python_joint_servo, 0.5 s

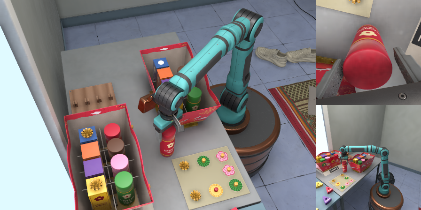R joints -15 6 88 0 86 99, 698 169 134, 0 0 -100, 100 10 0, 79. Base. Camera 1160 734 1188, -38 -51 -77, -81 59 1
arm.servo_j([-0.262, 0.102, 1.528, -0.004, 1.506, 1.734])
arm.gripper.move(0.079)
base.move(0.000, 0.000, 0.000)

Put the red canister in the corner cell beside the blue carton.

arm.servo_j([-0.262, 0.103, 1.528, -0.005, 1.508, 1.735])
arm.gripper.move(0.052)
